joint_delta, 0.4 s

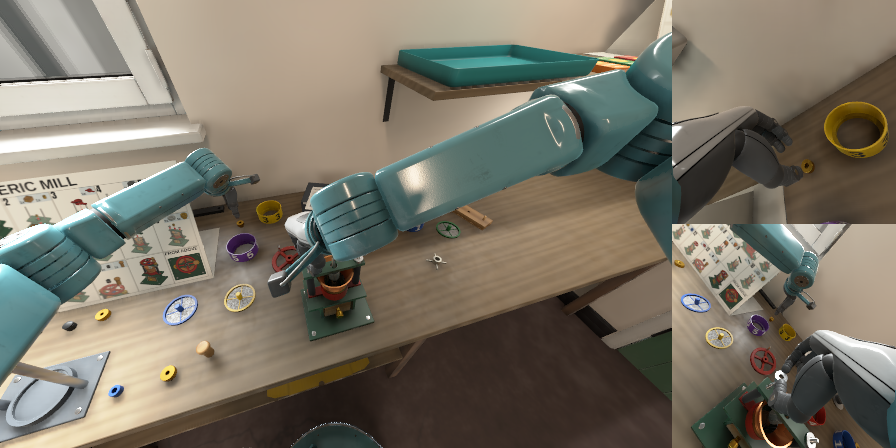R joints 119 13 -105 122 60 -65 90, 410 53 183, 2 2 -100, 86 51 3, 6, tips 18 32 106, 18 61 109, 7 46 63. L joints 78 34 -70 68 38 -73 66, 679 309 73, 0 0 -100, -86 -51 0, 33, tips 15 -23 125, 24 -71 125, 6 -71 125. Torso joints 265. Base. Head 0 45. Camera 166 0 522, 71 0 -71, 0 -100 0

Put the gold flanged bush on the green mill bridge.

R500500500500500500500494t501507496i502488493m500500500 L494497499493496509502499t500500500i500501500m500500500 B500500500
